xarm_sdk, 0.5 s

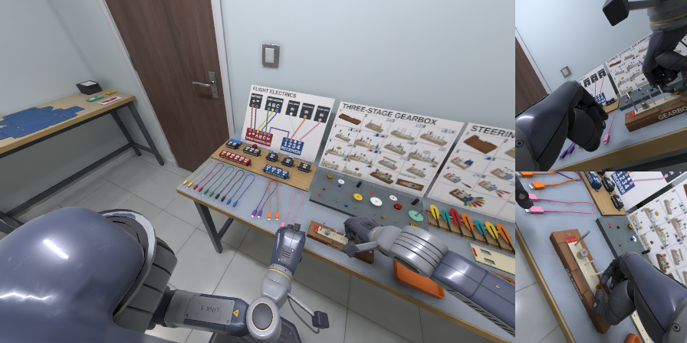R 442 -135 28, 1 -10 -99, 88 48 -4, 2, tips 17 34 106, 18 57 108, 6 44 67, -10 41 60, -21 40 55. L 373 18 70, 76 -7 -65, -65 -9 -75, 0, tips 21 -44 80, 18 -48 125, 6 -43 74, -10 -40 66, -22 -38 60. Base. Camera 106 34 573, 64 31 -70, 43 -90 0
right.set_servo_cartesian([441.7, -134.5, 28.1, -177.7, 5.4, 119.0])
right.set_gripper_position(14)
right.move_thumb(17.5, 33.8, 106.4)
right.move_index(18.5, 57.0, 107.6)
right.move_middle(6.5, 43.7, 67.1)
right.move_ring(-9.9, 41.0, 60.5)
right.move_little(-21.5, 40.3, 54.6)
left.set_servo_cartesian([373.2, 17.7, 69.6, -130.6, -6.9, -89.7])
left.set_gripper_position(0)
left.move_thumb(20.8, -43.9, 80.3)
left.move_index(17.6, -48.3, 124.6)
left.move_middle(6.2, -43.1, 74.2)
left.move_ring(-9.9, -40.4, 66.2)
left.move_little(-22.3, -38.3, 60.1)
base.move(0.0, 0.0, 0.0)

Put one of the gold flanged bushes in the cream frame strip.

right.set_servo_cartesian([443.1, -135.2, 26.7, -178.0, -0.1, 119.0])
right.set_gripper_position(0)
right.move_thumb(17.4, 35.9, 104.9)
right.move_index(18.5, 54.5, 106.3)
right.move_middle(6.5, 43.7, 68.1)
right.move_ring(-9.9, 41.2, 60.3)
right.move_little(-21.2, 40.2, 54.5)
left.set_servo_cartesian([373.1, 17.5, 69.6, -130.6, -6.9, -89.7])
left.move_thumb(21.4, -44.4, 80.9)
left.move_index(16.9, -49.2, 125.1)
left.move_middle(6.1, -42.8, 74.8)
left.move_ring(-9.9, -40.6, 66.1)
left.move_little(-22.4, -38.6, 60.6)
